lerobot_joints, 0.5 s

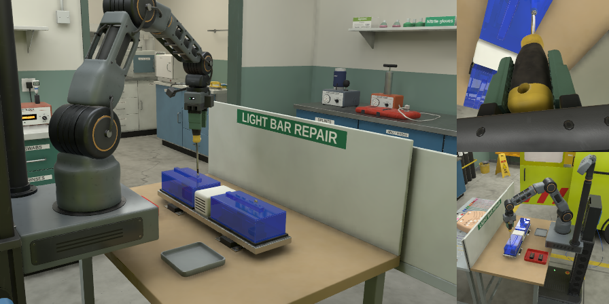R joints -28 25 95 0 60 -100, 481 222 270, 0 1 -100, 79 61 0, 33. Torso joints 581. Base. Camera -241 -951 513, 57 79 -23, 81 -58 2
{"j1.pos": -27.6, "j2.pos": 25.0, "j3.pos": 94.8, "j4.pos": 0.3, "j5.pos": 59.9, "j6.pos": -100.1, "grip.pos": 35, "t1.pos": 581.4, "forward.pos": 0.0, "left.pos": 0.0, "turn_left.pos": 0.0}

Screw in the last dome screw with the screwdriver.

{"j1.pos": -27.7, "j2.pos": 25.6, "j3.pos": 95.1, "j4.pos": 0.4, "j5.pos": 59.1, "j6.pos": -70.3, "grip.pos": 17, "t1.pos": 581.3, "forward.pos": 0.2, "left.pos": 0.0, "turn_left.pos": 0.0}
